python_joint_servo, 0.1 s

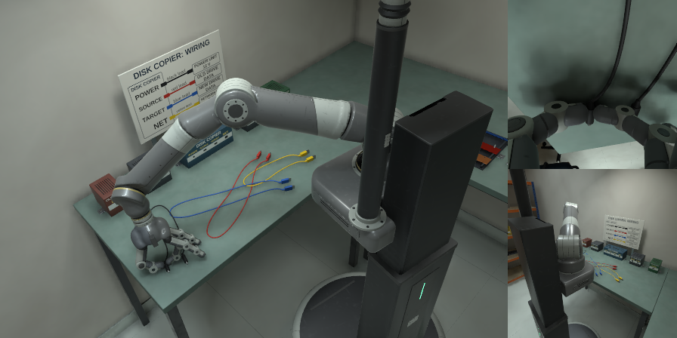R joints -55 66 12 66 -18 69 137, 315 593 7, -26 -5 -96, -9 -99 8, 5, tips 0 -17 158, 30 114 165, 0 11 160, -30 107 170. Torso joints 841. Base. Camera -544 704 1082, 66 -35 -67, -53 -84 -9
arm.servo_j([-0.957, 1.151, 0.217, 1.151, -0.322, 1.202, 2.394])
arm.gripper.move(0.005)
arm.move_thumb(0.000, -0.017, 0.158)
arm.move_index(0.030, 0.114, 0.165)
arm.move_middle(0.000, 0.011, 0.160)
arm.move_ring(-0.030, 0.107, 0.170)
torso.move(0.841)
base.move(0.000, 0.000, 0.000)

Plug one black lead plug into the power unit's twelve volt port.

arm.servo_j([-0.953, 1.132, 0.220, 1.167, -0.317, 1.200, 2.392])
arm.gripper.move(0.000)
arm.move_thumb(0.000, -0.015, 0.157)
arm.move_index(0.030, 0.111, 0.167)
arm.move_middle(0.000, 0.006, 0.158)
arm.move_ring(-0.030, 0.111, 0.168)
